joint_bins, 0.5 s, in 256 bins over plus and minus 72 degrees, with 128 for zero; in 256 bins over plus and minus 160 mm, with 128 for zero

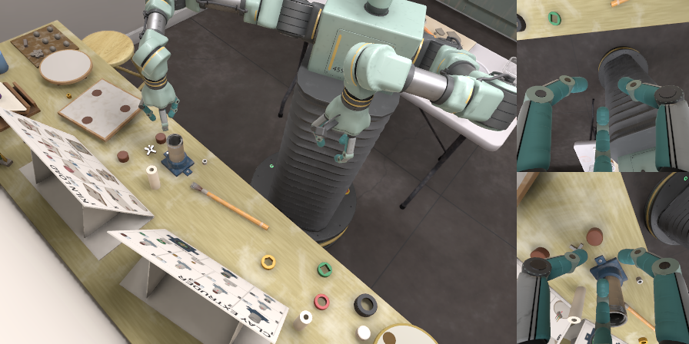R joints 122 84 -125 107 -120 104 72, 376 -506 111, 0 0 -100, -13 99 0, 44, tips 0 -30 147, 26 15 146, -26 15 146. L joints 115 12 -86 88 -109 124 -54, 453 -2 324, 0 0 -100, 0 -100 0, 45, tips 0 30 146, 26 -15 146, -26 -15 146. Torso joints 365. Base. Camera 1035 -68 989, -55 -10 -83, -32 94 10

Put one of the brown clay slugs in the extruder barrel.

122 128 127 123 131 119 126 81 128 128 128 128 128 128 128 128 128 128 128 128 128 128 128 128 81 128 128 128 128 128 128 128 128 128 128 128 128 128
